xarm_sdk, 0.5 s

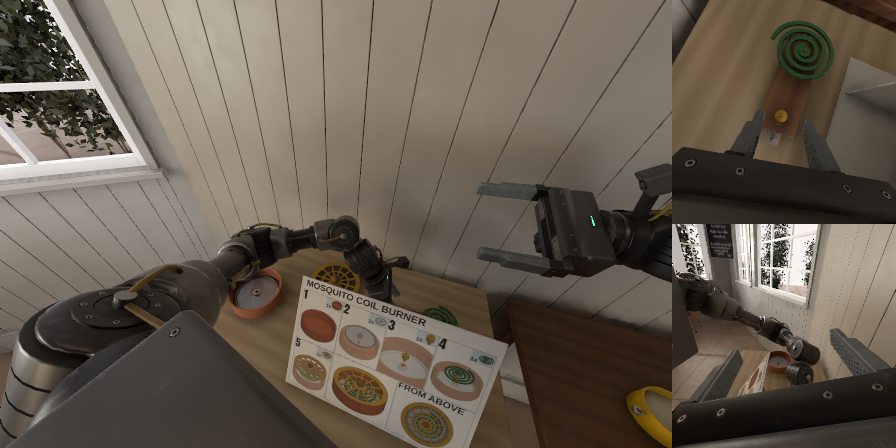R 463 9 488, -23 97 -7, 92 24 30, 110. L 528 108 86, 21 -52 -83, -93 -38 0, 48. Camera 121 48 694, 64 43 -64, 56 -83 0
right.set_servo_cartesian([462.9, 8.9, 488.1, 103.1, -72.0, -178.9])
right.set_gripper_position(850)
left.set_servo_cartesian([527.8, 108.0, 85.8, 179.8, -33.9, -67.8])
left.set_gripper_position(369)

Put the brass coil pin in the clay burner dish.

right.set_servo_cartesian([462.8, 8.8, 488.1, 102.9, -71.9, -178.8])
left.set_servo_cartesian([532.6, 100.1, 64.5, 179.9, -33.8, -67.8])
